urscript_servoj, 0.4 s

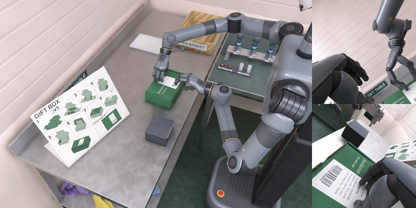R joints 69 42 -71 65 116 -59 -62, 655 -108 95, 0 1 -100, 8 100 1, 31, tips 17 22 123, 26 70 125, 6 70 124, -15 71 121. L joints 12 28 -60 113 -63 -62 85, 513 -2 182, 78 -5 -62, -62 5 -79, 34, tips 16 -21 123, 26 -72 124, 6 -72 125, -15 -72 121. Torso joints 703. Base. Camera 262 949 1099, 26 -62 -74, -93 -38 0
servoj([1.2049, 0.7392, -1.2398, 1.1303, 2.0233, -1.0265, -1.0905]) # right
rq_move(172) # right
set_thumb([0.017, 0.022, 0.123]) # right
set_index([0.026, 0.070, 0.125]) # right
set_middle([0.006, 0.070, 0.124]) # right
set_ring([-0.015, 0.071, 0.121]) # right
servoj([0.2034, 0.4852, -1.0395, 1.9688, -1.1007, -1.0763, 1.4835]) # left
rq_move(163) # left
set_thumb([0.016, -0.021, 0.123]) # left
set_index([0.026, -0.072, 0.124]) # left
set_middle([0.006, -0.072, 0.125]) # left
set_ring([-0.015, -0.072, 0.121]) # left
set_torso([0.703])
set_base([0.000, 0.000, 0.0000])

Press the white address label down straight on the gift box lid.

servoj([1.1967, 0.7265, -1.2394, 1.1108, 2.0255, -1.0272, -1.1047]) # right
rq_move(215) # right
set_thumb([0.018, 0.034, 0.121]) # right
set_index([0.026, 0.063, 0.123]) # right
set_middle([0.006, 0.067, 0.123]) # right
servoj([0.2040, 0.4871, -1.0362, 1.9700, -1.0956, -1.0740, 1.4823]) # left
rq_move(164) # left
set_index([0.025, -0.071, 0.124]) # left
set_base([0.000, 0.000, 0.0001])
